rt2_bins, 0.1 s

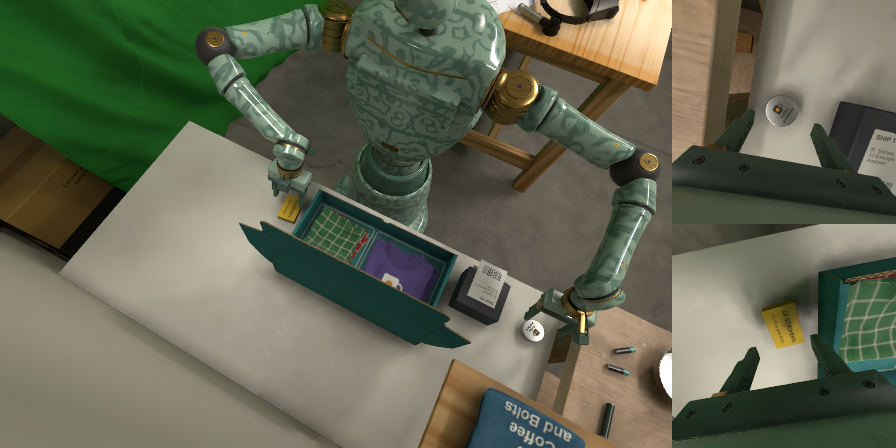R 462 -183 861, 20 -1 -98, -7 100 -2, 72. L 455 584 867, 21 3 -98, 1 -100 -2, 79. Base. Camera 856 164 1864, -35 -17 -92, -48 88 2

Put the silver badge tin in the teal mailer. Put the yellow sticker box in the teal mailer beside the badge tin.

0 128 128 127 128 128 131 89 128 128 126 128 128 128 73 128 128 128
